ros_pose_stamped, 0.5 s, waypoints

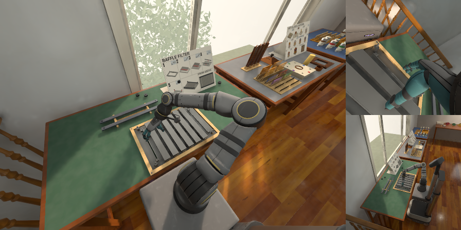R 366 18 70, 0 0 -100, -3 100 0, 81, tips 13 -10 103, 20 89 104, 5 90 106. Base. Camera 6 119 652, 56 -33 -76, -51 -86 0
pose: {position: {x: 0.3664, y: 0.0179, z: 0.0700}, orientation: {x: 0.017, y: -1.000, z: 0.001, w: 0.001}}
gripper: {position: 0.0806}
thumb: {thumb_x: 0.0128, thumb_y: -0.0101, thumb_z: 0.1034}
index: {index_x: 0.0200, index_y: 0.0889, index_z: 0.1044}
middle: {middle_x: 0.0052, middle_y: 0.0895, middle_z: 0.1055}
base: {forward: 0.0000, left: 0.0000, turn_left: 0.000}

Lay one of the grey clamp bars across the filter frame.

pose: {position: {x: 0.4653, y: 0.0354, z: 0.0784}, orientation: {x: -0.257, y: -0.966, z: 0.001, w: 0.002}}
gripper: {position: 0.0700}
thumb: {thumb_x: 0.0128, thumb_y: 0.0019, thumb_z: 0.1044}
index: {index_x: 0.0200, index_y: 0.0809, index_z: 0.1054}
middle: {middle_x: 0.0052, middle_y: 0.0816, middle_z: 0.1055}
